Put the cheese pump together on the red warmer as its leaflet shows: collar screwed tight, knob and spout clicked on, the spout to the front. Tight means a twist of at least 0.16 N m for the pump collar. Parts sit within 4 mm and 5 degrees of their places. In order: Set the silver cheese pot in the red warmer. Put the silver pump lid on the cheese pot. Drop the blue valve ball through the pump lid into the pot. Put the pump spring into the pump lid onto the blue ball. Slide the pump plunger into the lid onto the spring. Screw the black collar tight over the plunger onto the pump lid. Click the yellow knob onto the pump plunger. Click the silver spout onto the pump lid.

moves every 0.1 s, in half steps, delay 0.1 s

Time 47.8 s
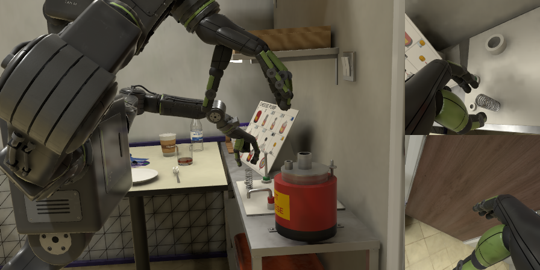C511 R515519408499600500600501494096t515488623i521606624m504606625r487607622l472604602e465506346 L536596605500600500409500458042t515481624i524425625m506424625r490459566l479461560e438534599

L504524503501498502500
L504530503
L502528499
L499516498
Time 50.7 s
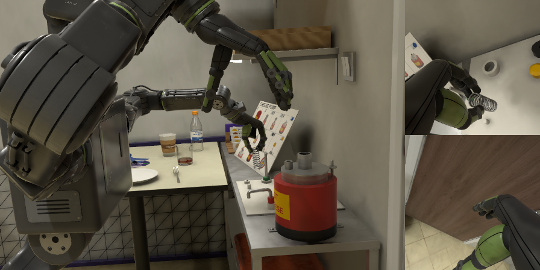C511 R515519408499600500600501494096t515488623i521606624m504606625r487607622l472604602e465506346 L542578588508600504410509457018t516470624i524437625m506436625r490459557l478459552e442535599

L521430425502500492500
L521432425505500493500e560510493
L522440420505500493500e571508489
Re497498499 L525450411503498494500e578506480
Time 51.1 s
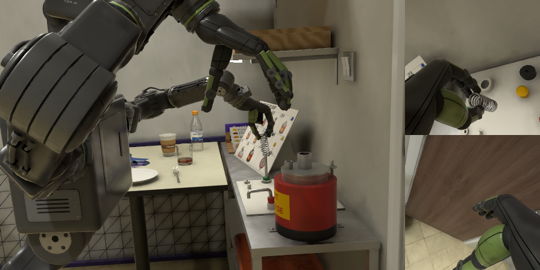C511 R515519408499600500600501494096t515488623i521606624m504606625r487607622l472604602e465506346 L548562570515599507411516457018t516470624i524437625m506436625r490458556l478458551e457538597

L525462407503498494500
L525466404505500493500
L525470404503500494500
L525472404502500492500
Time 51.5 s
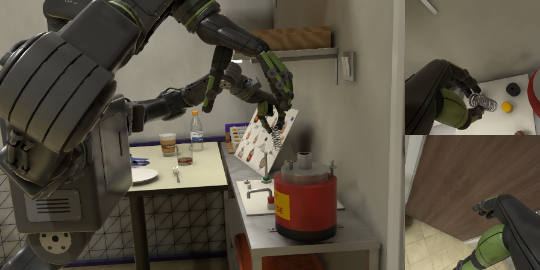C511 R515519408499600500600501494096t515488623i521606624m504606625r487607622l472604602e465506346 L553555549520598510413522457018t516470624i524437625m506436625r490458556l478458551e477540590

L525472404502500492500
L525476404503500494500e583488439
L525478407503500494500e577484436
L522482415503500494500e565488435
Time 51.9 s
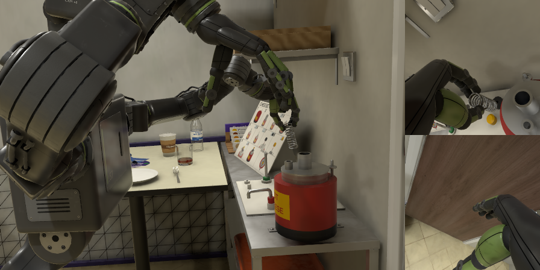C511 R516519408499600500600501494096t515488623i521606624m504606625r487607622l472604602e465506346 L559550531524596512414527457018t516470624i524437625m506436625r490458556l478458551e491539580

L516492437503500496500
L509498459503500496500
L503502480
L500500496
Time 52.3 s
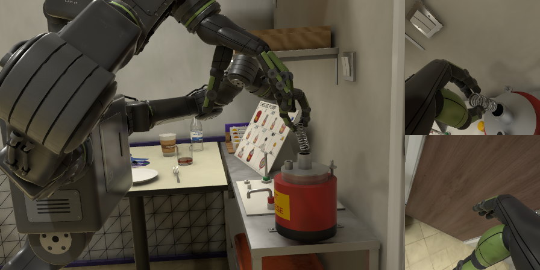C511 R516519407499600500600501494096t515488623i521606624m504606625r487607622l472604602e465506346 L562549518527595514415531457018t516470624i524437625m506436625r490458556l478458551e501537569

hold
hold
L497502499498500501500
L497506499499500503500
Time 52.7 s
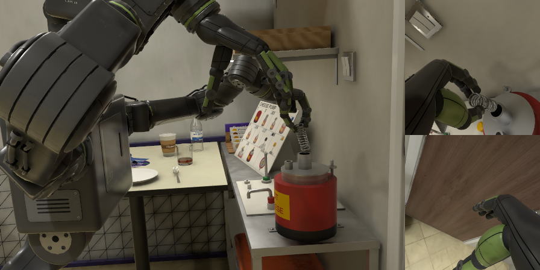C511 R515519408499600500600501494096t515488623i521606624m504606625r487607622l472604602e465506346 L562549518527595514415530457018t516470624i524437625m506436625r490458556l478458551e502537568

L497508499
L497508499
L497506499
L496504500498500501500
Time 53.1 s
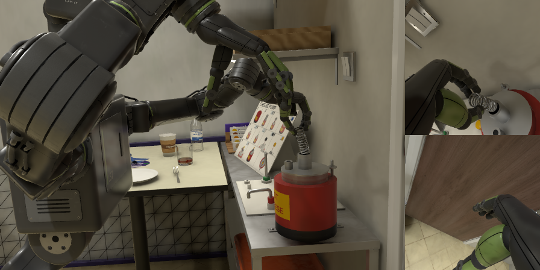C511 R515519407499600500600501494096t515488623i521606624m504606625r487607622l472604602e465506346 L562551518526596514414529457018t516470624i524437625m506436625r490458556l478458551e502538568

L498502501496500505500e499494503
Re500500500 L501500502494500510500e498484501
L508498507490500519500e498478501
L515498510487500526500e503486496
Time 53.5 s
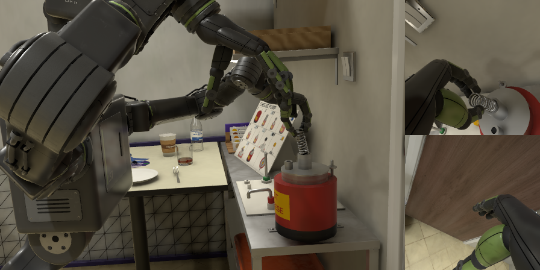C511 R515519407499600500600501494096t515488623i521606624m504606625r487607622l472604602e465506346 L562552518520597510413523456018t516470624i524437625m506436625r490458556l478458551e501537568

L520498512485500526500e505490493
L520502512487500526500
L512502509491500516500
L505502504495500507500
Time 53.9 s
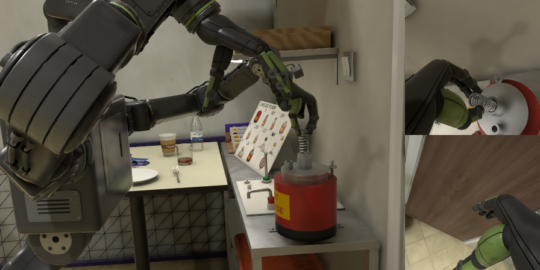C511 R516519407499600500600501494096t515488623i521606624m504606625r487607622l472604602e465506346 L566553520500600501411501455018t516470624i524437625m506436625r490458556l478458551e502534567

hold
hold
L497498499
hold
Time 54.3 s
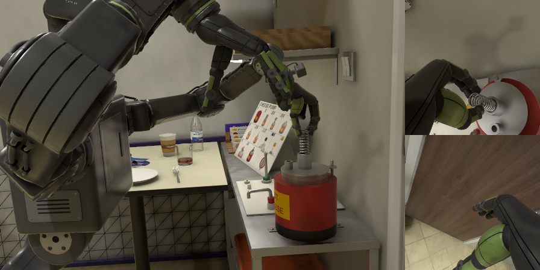C511 R515519408499600500600501494096t515488623i521606624m504606625r487607622l472604602e465506346 L566554520499600499411498455018t516470624i524437625m506436625r490458556l478458551e503534566

L498500501
L499510498
L498524496
L497534499
L498538501
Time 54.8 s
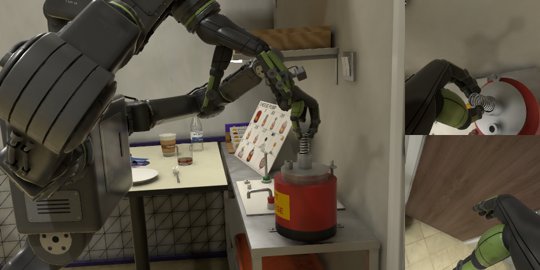C511 R515519407499600500600501494096t515488623i521606624m504606625r487607622l472604602e465506346 L566556519499600499411498455018t516470624i524437625m506436625r490458556l478458551e503536567

L498532501
L497524499t500486496i499508498m500507498r500499499
L497512499t500495499i500503499m500502499r500499500
Lt500501500i500499500m500499500r500501500
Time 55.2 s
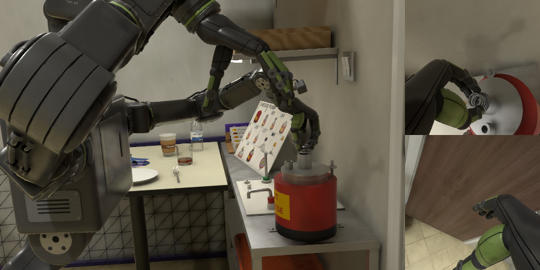C511 R515519408499600500600501494096t515488623i521606624m504606625r487607622l472604602e465506346 L566564519499600499411498455018t515470624i524437625m506436625r490458556l478458551e502540568

Lt500503500i500497500m500497500r500501500
Lt500505500i500495500m500495500
Lt500507500i499492500m500492500r500501504l501502502
Lt500505500i499494500m500495500l501503503
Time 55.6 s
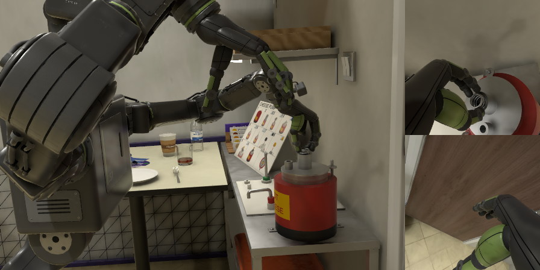C511 R515519407499600500600501494096t515488623i521606624m504606625r487607622l472604602e465506346 L566565519499600499411498455028t515475624i524432625m506431625r490458556l478458551e502540568

L498498501r500501507l500502505
L497496504t500496500i500504500m500505500r500501507l500501507
L497492511503500501500t500493499i500503499m500503499r500500505l500500505
L495486521t500496500i500504500m500504500
